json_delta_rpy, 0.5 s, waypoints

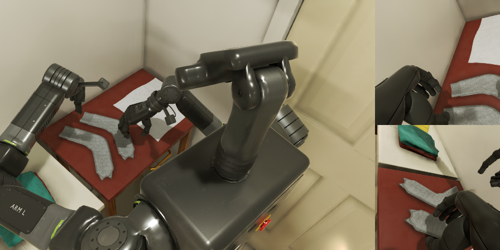R 405 -90 864, 2 3 -100, 49 87 4, 39, tips 15 19 124, 21 73 126, 4 74 125, -12 74 122, -28 78 109. L 554 23 948, -1 1 -100, -84 54 1, 39, tips 15 -19 124, 21 -73 126, 4 -74 125, -12 -74 122, -27 -78 109. Base. Camera -116 290 1699, 41 -51 -76, -66 -74 14

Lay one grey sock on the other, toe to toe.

{"right": {"position": {"x": -2.3, "y": 9.6, "z": -18.2}, "rotation": {"roll": -0.2, "pitch": 0.0, "yaw": 4.8}, "grip": 0.26, "thumb": {"thumb_x": 0.0, "thumb_y": 7.3, "thumb_z": -0.5}, "index": {"index_x": 0.0, "index_y": -7.1, "index_z": -0.5}, "middle": {"middle_x": 0.0, "middle_y": -6.0, "middle_z": 0.0}, "ring": {"ring_x": 0.0, "ring_y": -5.9, "ring_z": 0.0}, "little": {"little_x": 0.0, "little_y": -8.6, "little_z": 0.1}}, "left": {"position": {"x": 42.5, "y": -26.8, "z": -94.3}, "rotation": {"roll": -0.3, "pitch": -0.3, "yaw": -19.2}, "grip": 0.26, "thumb": {"thumb_x": 0.0, "thumb_y": -7.3, "thumb_z": -0.5}, "index": {"index_x": 0.0, "index_y": 6.9, "index_z": -0.5}, "middle": {"middle_x": 0.0, "middle_y": 6.0, "middle_z": 0.0}, "ring": {"ring_x": 0.0, "ring_y": 6.0, "ring_z": 0.0}, "little": {"little_x": -0.5, "little_y": 8.9, "little_z": 0.1}}, "base": {"forward": -0.2, "left": 0.2, "turn_left": 0.0}}
